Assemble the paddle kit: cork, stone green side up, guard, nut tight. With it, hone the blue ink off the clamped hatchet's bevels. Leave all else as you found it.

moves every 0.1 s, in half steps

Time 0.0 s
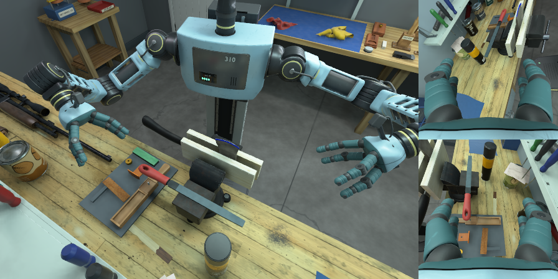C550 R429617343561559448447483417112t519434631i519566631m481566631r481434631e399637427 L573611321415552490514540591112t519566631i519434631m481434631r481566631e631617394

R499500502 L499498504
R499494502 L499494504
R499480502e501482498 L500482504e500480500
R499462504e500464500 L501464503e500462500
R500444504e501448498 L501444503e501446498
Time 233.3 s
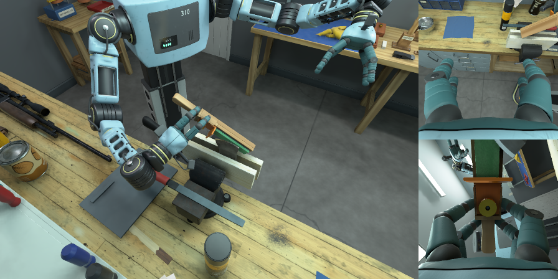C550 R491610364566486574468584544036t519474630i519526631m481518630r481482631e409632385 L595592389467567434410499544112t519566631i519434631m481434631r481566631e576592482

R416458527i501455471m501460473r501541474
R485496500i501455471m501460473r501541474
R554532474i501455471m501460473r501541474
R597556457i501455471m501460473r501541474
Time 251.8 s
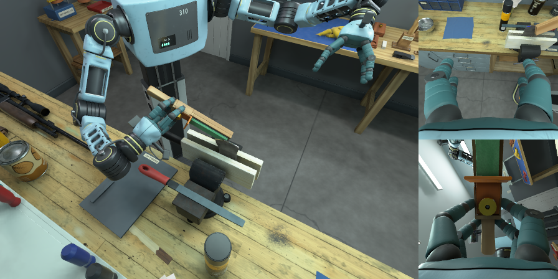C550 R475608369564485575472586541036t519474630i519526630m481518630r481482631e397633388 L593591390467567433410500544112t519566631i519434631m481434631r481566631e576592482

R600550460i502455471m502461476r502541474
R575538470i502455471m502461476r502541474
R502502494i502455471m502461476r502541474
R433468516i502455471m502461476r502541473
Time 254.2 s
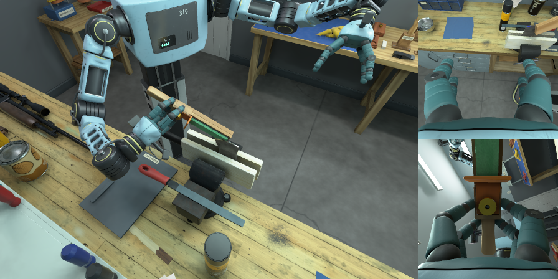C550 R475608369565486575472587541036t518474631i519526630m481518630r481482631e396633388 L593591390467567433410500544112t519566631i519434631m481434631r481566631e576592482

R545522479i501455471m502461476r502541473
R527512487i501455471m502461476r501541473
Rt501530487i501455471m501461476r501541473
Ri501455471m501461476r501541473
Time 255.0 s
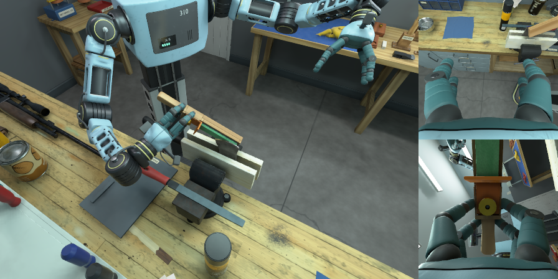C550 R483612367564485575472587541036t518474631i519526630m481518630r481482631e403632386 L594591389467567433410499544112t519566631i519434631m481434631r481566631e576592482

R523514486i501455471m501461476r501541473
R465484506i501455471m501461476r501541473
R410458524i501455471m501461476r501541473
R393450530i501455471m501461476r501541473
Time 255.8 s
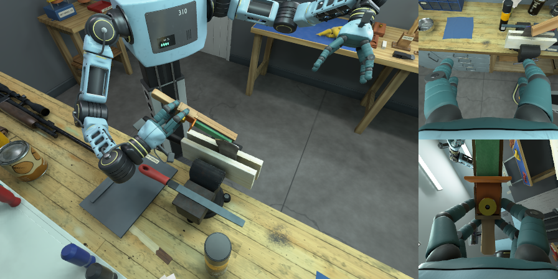C550 R480611367564485575472587541036t518474631i519526630m481518630r481482631e401632386 L593591390467567433410500544112t519566631i519434631m481434631r481566631e576592482

R544522481i501455471m501461476r501541473
R467486506i501455471m501461476r501541473
R404460524i501455471m501461476r501541473e420508528
R387456530496504499500i501455471m501461476r501541473
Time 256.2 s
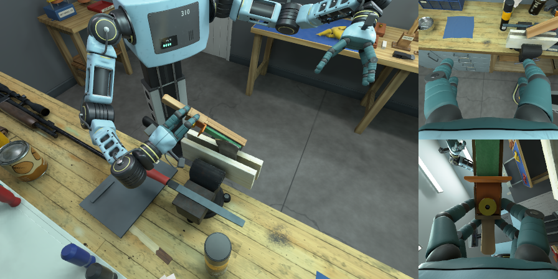C550 R483611366565486575471586541036t518474631i519526630m481518630r481482631e401632387 L595592389467567434410499544112t519566631i519434631m481434631r481566631e576592482

R438484514496502499500i501455471m501461476r501541473
R507518492496500499500i501455471m501461476r501541473
R562544475496500499500i501455471m501461476r501541473
R574550471496502500500i501455471m501461476r501541473
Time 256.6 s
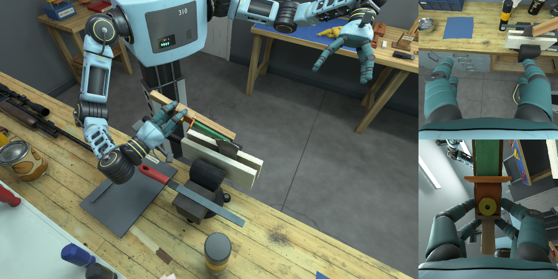C550 R478612368563485576472587540036t518474631i519526630m481518630r481482631e401633387 L593591389467567433410500544112t519566631i519434631m481434631r481566631e576592482

R524526488494502500500i501455471m501461476r501541473
R456494508i501455471m501461476r501541473
R397470526i501455471m501461476r501541473
R382464530496502499500i501455471m501461476r501541473
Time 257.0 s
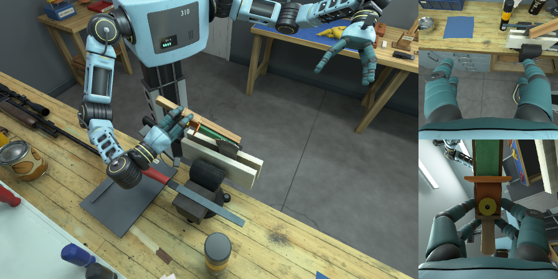C550 R478613368562486577472588538036t518474631i519526630m481518630r481482631e399633388 L595592389467567433410499544112t519566631i519434631m481434631r481566631e576592482

R441486513496502499500i501455471m501461476r501541473
R520516489i501455471m501461477r501541474
R584538469i501455471m501461477r501541474
R598544464i501455471m501461476r501541473
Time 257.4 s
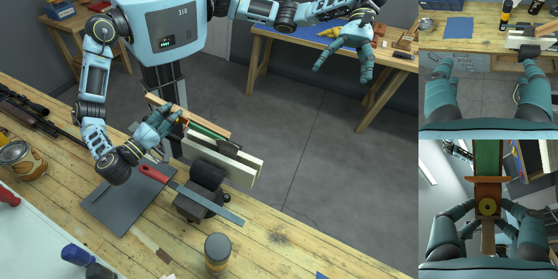C550 R475614369561486578473589537036t518474631i519526630m481518630r481482631e399633388 L593591389467567433410500544112t519566631i519434631m481434631r481566631e576592482

R542518482i501455471m501461476r501541473
R465486506i501455471m501461476r501541473
R405462522i501455471m501461476r501541473
R390456527i501455471m501461476r501541473
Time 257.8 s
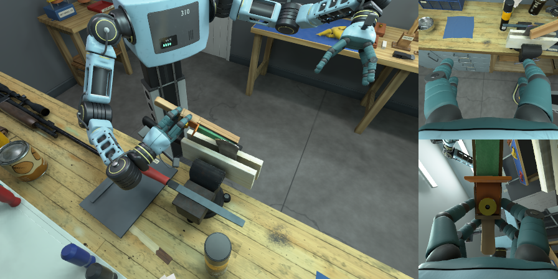C550 R477614368561486578472589537036t518474631i519526630m481518630r481482631e399633388 L595592389467567433410499544112t519566631i519434631m481434631r481566631e576592482

R449480510i501455471m501461477r501541474
R524512488i501455471m501461477r501541474
R585536470i501455471m501461477r501541474
R600542465i501455471m501461477r501541474
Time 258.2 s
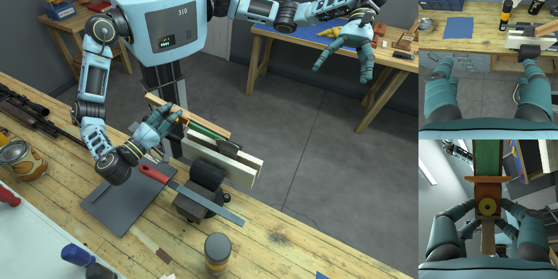C550 R475614369561486578473589537036t518474631i519526630m481518630r481482631e399632388 L593591389467567433410500544112t519566631i519434631m481434631r481566631e576592482

R542518482i501455471m501461477r501541474
R465486506i501455471m501461476r501541473
R405462522i501455471m501461476r501541473e417504529
R390456527i501455471m501461476r501541473e412502531
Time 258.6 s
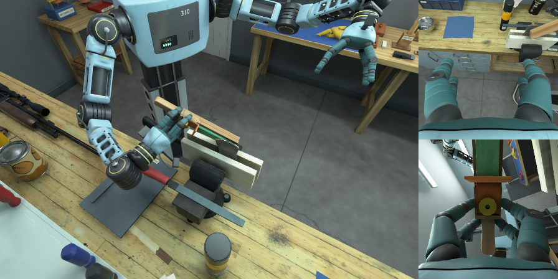C550 R477614368561486578472589537036t518474631i519526630m481518630r481482631e399633388 L595592389467567433410499544112t519566631i519434631m481434631r481566631e576592482

R447480509i501455471m501461477r501541474e462500513
R524512488i501455471m501461477r501541474e525500491
R584536469i501455472m501461477r501541474e572498475
R600542465i501455471m501461477r501541474
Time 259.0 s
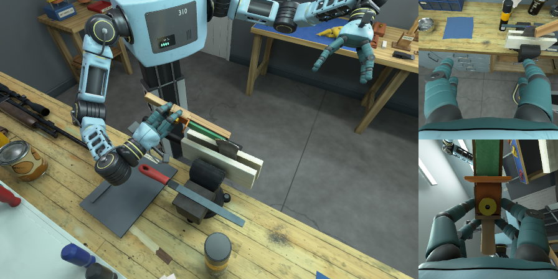C550 R475614369561486578473589537036t518474631i519526630m481518630r481482631e399633388 L593591389467567433410500544112t519566631i519434631m481434631r481566631e576592482

R543518483i501455471m501461477r501541474
R467486506i501455471m501461476r501541473
R405462522i501455471m501461476r501541473
R391456530498502499500i501455471m501461476r501541473
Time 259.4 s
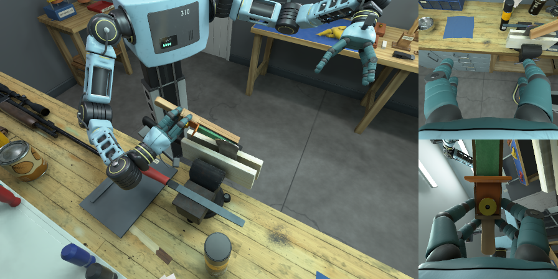C550 R477614368561486578472589537036t518474631i519526630m481518630r481482631e399633388 L595592389467567433410499544112t519566631i519434631m481434631r481566631e576592482

R451480515501496496500i501455471m501461477r501541474
R524508499502490494500i501455471m501461477r501541474
R554518489i501455471m501461476r501541473
R543512494501496498500i501455471m501461476r501541473
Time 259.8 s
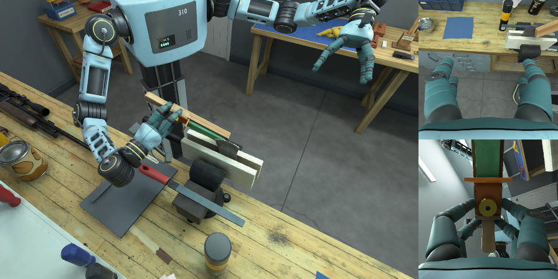C550 R474613369557484581473589537036t519474630i519526630m481518630r481482631e400633387 L593591389467567433410500544112t519566631i519434631m481434631r481566631e576592482

Ri501455471m501460476r501541473
Ri501455471m501460476r501541473
Ri501455471m501460476r501541473
Ri501455471m501460475r501541473
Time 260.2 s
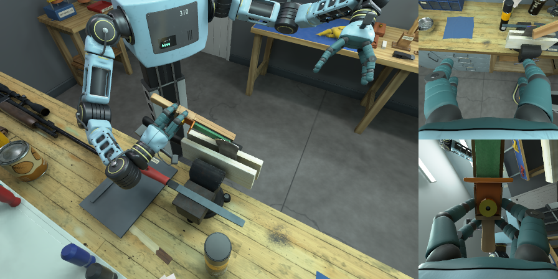C550 R476614370557484581473589537036t519474630i519526630m481518630r481482631e401633387 L594591389467567433410500544112t519566631i519434631m481434631r481566631e576592482

Ri501455471m501460475r501541473
R506502496i501455471m501460475r501541473
R533516483495508502500i501455471m501460475r501541473
R552526473491514505500i501455471m501460475r501541473
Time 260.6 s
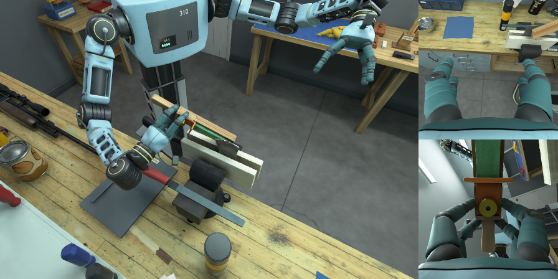C550 R478615368558485580472589537036t519474630i519526630m481518630r481482631e402632387 L594591389467567434410499544112t519566631i519434631m481434631r481566631e576592482

R517510485i501455471m501460475r501541473
R460484503i501454471m501460475r501541473
R409464517497506501500i501454471m501460475r501541473
R394458522i501454471m501460475r501541473
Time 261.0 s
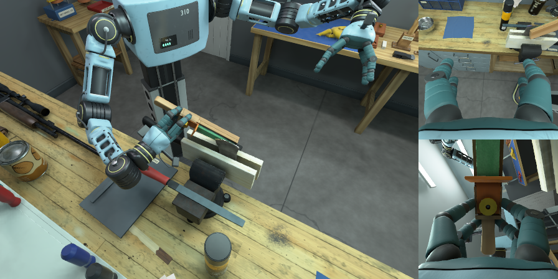C550 R477614368561488578472589536036t519474630i519526630m481518630r481482631e399632387 L595592389467567433410499544112t519566631i519434631m481434631r481566631e576592482

R447480509i501454471m501460476r501541473
R520512489i501454471m501461476r501541474
R581536470i501454471m501461476r501541474
R598542466i501454471m501460476r501541474
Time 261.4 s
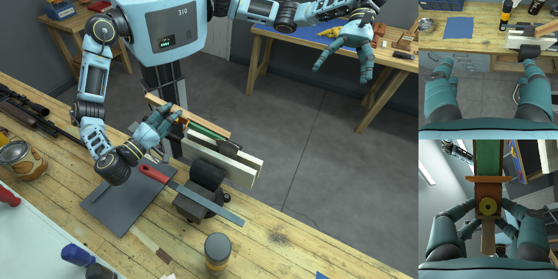C550 R475614369560487579473589536036t519474630i519526630m481518630r481482631e398632387 L593591389467567433410500544112t519566631i519434631m481434631r481566631e576592482

R543518483i501454471m501460476r501541474
R468486504i501454471m501460476r501541474
R406462520i501454471m501460476r501541474
R390456527i501454471m501460476r501541474e412500531
